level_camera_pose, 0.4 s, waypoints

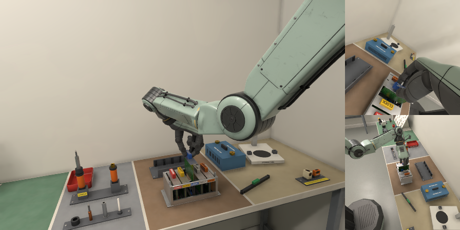R 49 357 769, 0 100 5, 97 -1 25, 8, tips 20 40 149, 31 67 151, 7 68 150, -13 52 67. Base. Camera 1340, -1 26 97, 100 5 0
R512589442500600505597499525008t500500500i500500500m500500500r500500500 B500500500

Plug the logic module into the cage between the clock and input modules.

R512598442500600505597498525000t505528490i496484494m500489495
